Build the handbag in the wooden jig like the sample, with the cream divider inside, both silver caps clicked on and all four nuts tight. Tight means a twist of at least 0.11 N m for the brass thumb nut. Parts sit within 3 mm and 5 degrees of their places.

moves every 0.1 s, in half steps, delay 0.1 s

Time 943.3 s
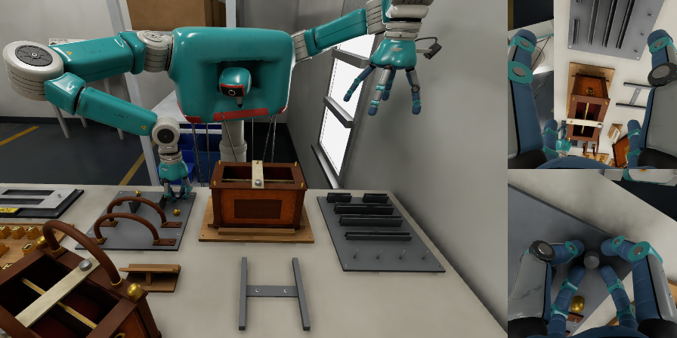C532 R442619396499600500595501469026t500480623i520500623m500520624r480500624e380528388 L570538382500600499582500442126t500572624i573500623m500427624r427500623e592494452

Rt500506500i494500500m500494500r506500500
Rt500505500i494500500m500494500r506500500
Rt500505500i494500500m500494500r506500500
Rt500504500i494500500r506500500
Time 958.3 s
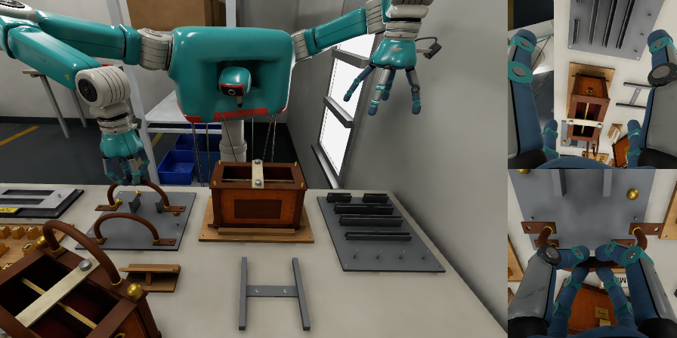C532 R429581366500600500570500429014t500487622i513500622m500514622r486500622e367506399 L570537382500600499582500442126t500572624i573500623m500427624r427500623e592494452

R549410499
R549412501
R548418501e536472482
R548438501e538474482
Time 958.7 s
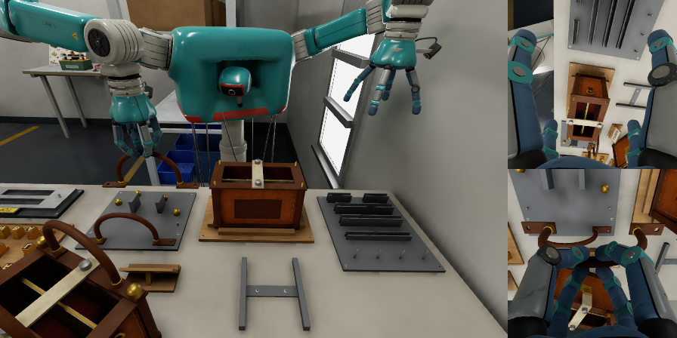C532 R440562366500600500570500429014t500487622i513500622m500514622r486500622e373501396 L570538382500600499582500442126t500572624i573500623m500427624r427500623e592494452

R553458499
R568476500
R585486500
R596492500
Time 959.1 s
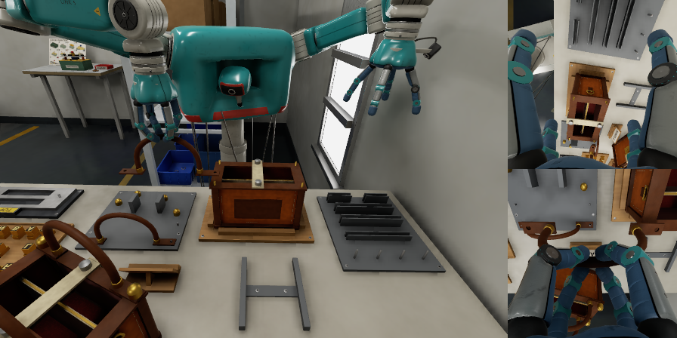C532 R456554365499600500570501429014t500487622i513500622m500514622r486500622e388497388 L570538382500600499582500442126t500572624i573500623m500427624r427500623e592493452

R600494499
R600496499e593496476
R600496499
R598496500
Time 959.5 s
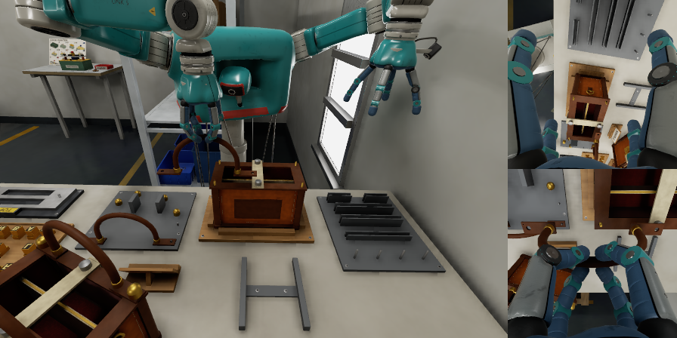C532 R476554365499600500570501429014t500487622i513500622m500514622r486500622e404497383 L570538382500600499582500442126t500572624i573500623m500427624r427500623e592493452

R598498500
R590504501
R577510501
R554508501
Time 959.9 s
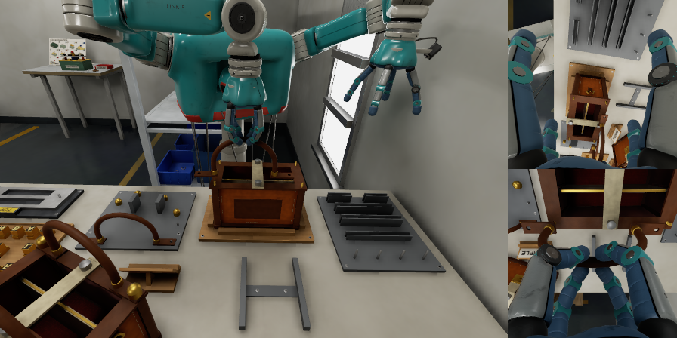C532 R499555364499600500570501429014t500487622i513500622m500514622r486500622e429500381 L570538382500600499582500442126t500572624i573500623m500427624r427500623e592493452

R532504501
R513500501
hold
hold
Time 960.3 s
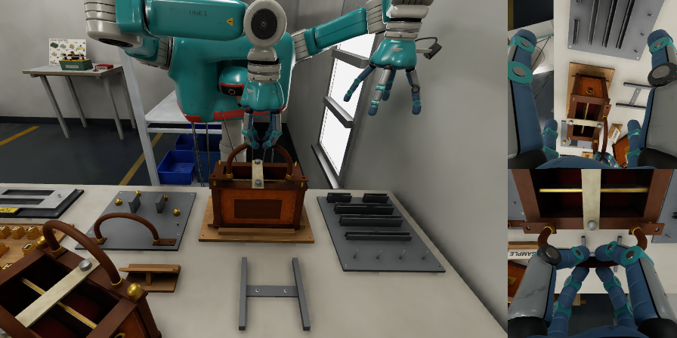C532 R503556364499600500570500429014t500487622i513500622m500514622r486500622e433501382 L570538382500600499582500442126t500572624i573500623m500427624r427500623e592493452

R499502503500498500500
R501508502498498501500
R501510502i479499486m499479487r522499486
R499510503i479499486m499479487r522499486
R499510503i479499487m499479487r522499486
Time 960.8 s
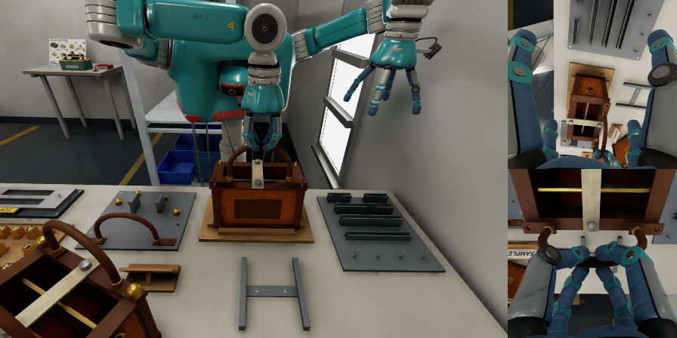C532 R503558364499600499571500430014t500487622i513500622m500514622r486500622e434502382 L570538382500600499582500442126t500572624i573500623m500427624r427500623e592493452

R499510503
R499510503e500500500
R499508503i479499487m499479487r522499486
Ri479499487m499479487r522499486
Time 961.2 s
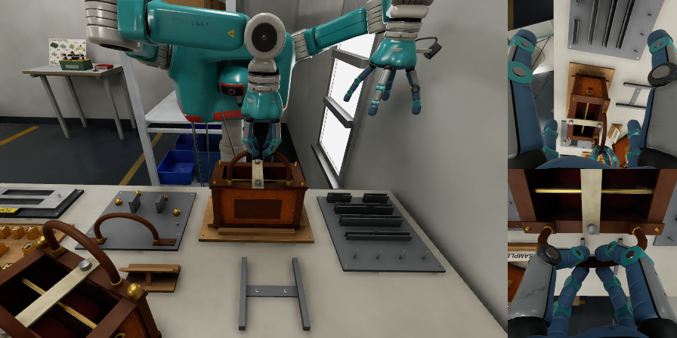C532 R503561364499600499571500430014t500487622i513500622m500514622r486500622e433503381 L570538382500600499582500442126t500572624i573500623m500427624r427500623e592493452

Ri479499487m499479487r522499486
Ri479499487m499479487r522499486
Ri479499487m499479487r522499486
Rt500512494i484499491m499484491r517499491
Rt500504498i494500497m500494497r506500497
Rt500499500i501500500m500501500r499500500
Rt500498500i502500500m500502500r498500500
Rt500497500i503500500m500503500r497500500
Rt500496500i504500500m500504500r496500500
Rt500492500i508500500m500508500r493500500
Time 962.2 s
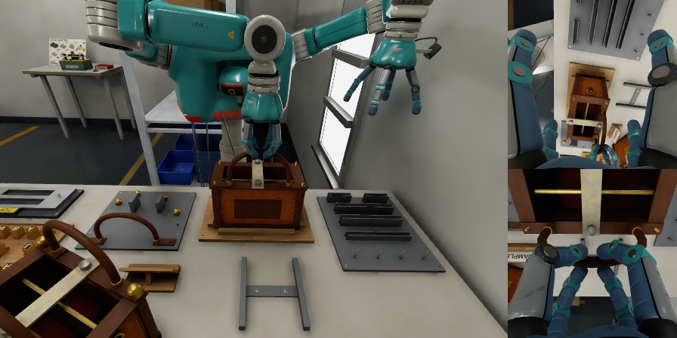C532 R503561364499600499571500430020t500484623i516500623m500517622r483500623e433503381 L570538382500600499582500442126t500572624i573500623m500427624r427500623e592493452

Rt500493500i508500500m500508501r493500500
Ri506500500m500504500r496500500
Rm500501501
R501494502i501500500
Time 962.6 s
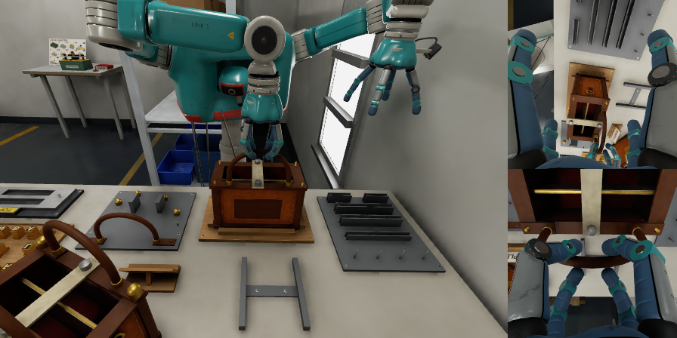C532 R503562364499600499571500430034t500476623i524500623m500524623r477500623e433503381 L570538382500600499582500442126t500572624i573500623m500427624r427500623e592493452

R499484503
R499470503501498502500
R496460501
R491458499
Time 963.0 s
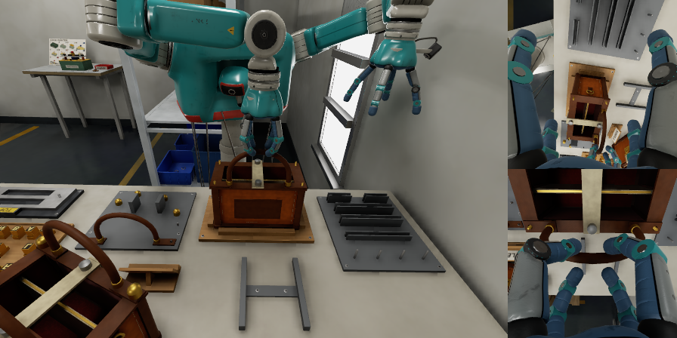C532 R503559364499600499571501430034t500476623i524500623m500524623r477500623e434501382 L570538382500600499582500442126t500572624i573500623m500427624r427500623e592493452

R473472497
R454490496
R433500491
R419506488e421500495
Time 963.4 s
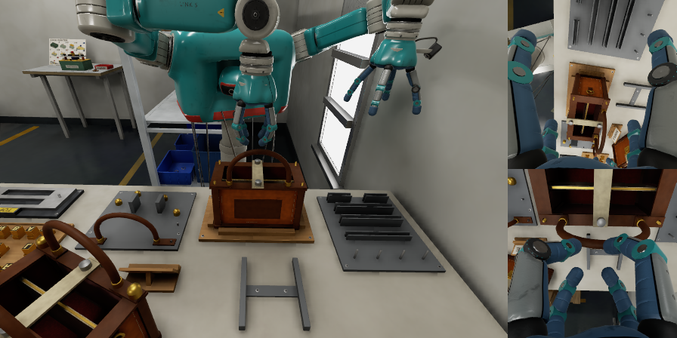C532 R496553363498600499572501430034t500476623i524500623m500524623r477500623e424499381 L570538382500600499582500442126t500572624i573500623m500427624r427500623e592493452

R412522488e416502499
R410536489
R408546487
R405550484500502500500
